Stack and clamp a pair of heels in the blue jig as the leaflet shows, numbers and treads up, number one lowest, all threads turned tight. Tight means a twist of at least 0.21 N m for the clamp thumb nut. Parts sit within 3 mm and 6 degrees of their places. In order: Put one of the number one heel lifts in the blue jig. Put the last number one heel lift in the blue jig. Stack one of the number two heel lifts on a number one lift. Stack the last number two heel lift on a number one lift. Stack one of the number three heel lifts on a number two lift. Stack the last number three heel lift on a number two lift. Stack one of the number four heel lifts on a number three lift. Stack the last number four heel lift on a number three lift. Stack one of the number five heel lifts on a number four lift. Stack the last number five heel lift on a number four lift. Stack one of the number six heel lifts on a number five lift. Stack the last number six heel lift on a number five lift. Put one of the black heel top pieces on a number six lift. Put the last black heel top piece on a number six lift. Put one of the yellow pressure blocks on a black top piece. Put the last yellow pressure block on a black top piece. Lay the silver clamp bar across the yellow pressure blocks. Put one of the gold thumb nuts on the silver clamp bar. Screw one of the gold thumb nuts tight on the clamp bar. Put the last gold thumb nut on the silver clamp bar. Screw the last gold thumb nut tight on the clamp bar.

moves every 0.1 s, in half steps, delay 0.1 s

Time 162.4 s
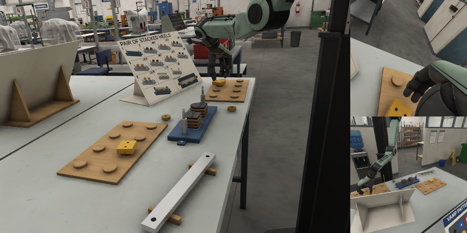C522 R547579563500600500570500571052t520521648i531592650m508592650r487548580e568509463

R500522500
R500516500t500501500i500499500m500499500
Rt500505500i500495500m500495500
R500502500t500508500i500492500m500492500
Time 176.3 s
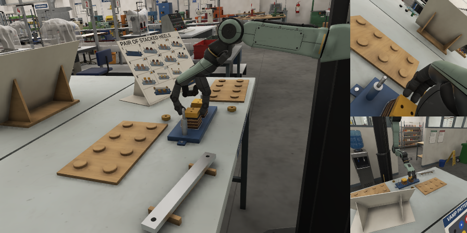C522 R508576449500600500405500532050t519522648i531591650m508590650r487549579e613522404

R482454471500508500500i500495500
R469456450500512500500t500501500i499500500m500499500
R464462437500514500500t500499500i499500500
R464474428498512499500m500501500
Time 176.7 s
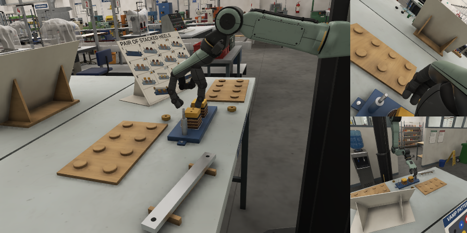C522 R504567443500600500408500538041t519526648i531586650m508586650r487548580e614522407

R465484424498508499500t501505500i500497500m500497500r500500499
R471492420498506499500t501511498i500494499m500494499r500500496
R475498411t501515497i500492499m500492498
R480506404t500497500i501500500m500501500r500500501
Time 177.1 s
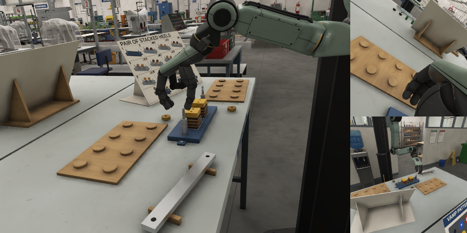C522 R496563426501600500411500545035t520530648i530584650m508584649r487548578e609523414

R486512400
R491518394498496499500i500504501r500500503
R498522393
R503526392497500501500t500499501
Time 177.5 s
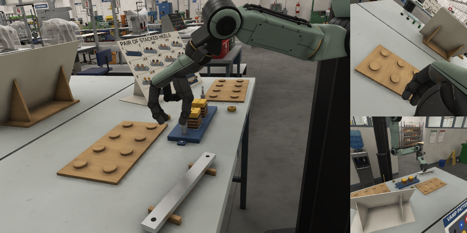C522 R493566401500600501410500544038t520528648i531584650m508585649r487548579e601524418

R507530394497504501500
R508532397498508499500
R508536412498508499500
R507538433498508499500
